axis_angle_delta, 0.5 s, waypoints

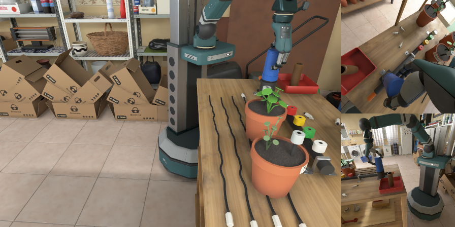R 611 -156 993, -49 33 -80, 67 -45 -59, 64, tips 16 5 125, 22 84 125, 4 85 125. Base. Camera 1096 -966 1249, -72 49 -50, 57 82 -1

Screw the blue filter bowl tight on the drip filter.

position: -0.4 -0.1 -0.2; rotation: 0.01 0.01 -1.00 64.8; gripper: 5.0; thumb: 0.0 1.8 -0.1; index: -0.2 -1.3 -0.1; middle: 0.1 -0.8 -0.1
base: 0.0 0.0 0.0
